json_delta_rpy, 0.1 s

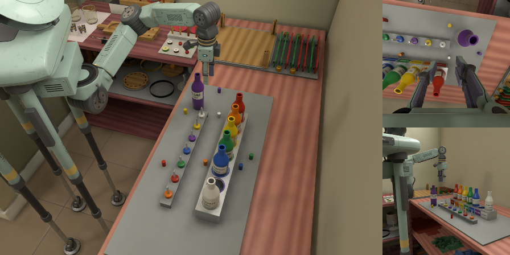R 678 37 246, 1 0 -100, 29 96 0, 42. Base. Camera 554 -883 981, 4 67 -74, 99 -10 -4

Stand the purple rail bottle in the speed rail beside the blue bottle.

{"arm": {"position": {"x": -6.7, "y": 18.0, "z": -4.3}, "rotation": {"roll": 0.0, "pitch": 0.0, "yaw": 0.9}}}
